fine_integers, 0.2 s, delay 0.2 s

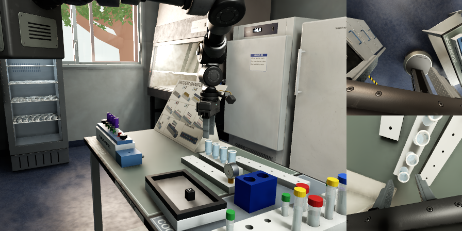R 460 -518 103, 0 0 -100, -99 17 0, 47. L 503 384 452, 0 0 -100, 0 -100 0, 110. Base. Camera -502 -669 362, 94 28 -20, 29 -96 0
45962,-51829,10318,20280,-23967,-18,4665,50337,38382,45204,31415,2,-9,11000,0,0,0

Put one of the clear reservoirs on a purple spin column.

45981,-51806,9860,20277,-23969,-26,4365,50294,38404,45216,31413,10,-9,11000,1,-2,-1
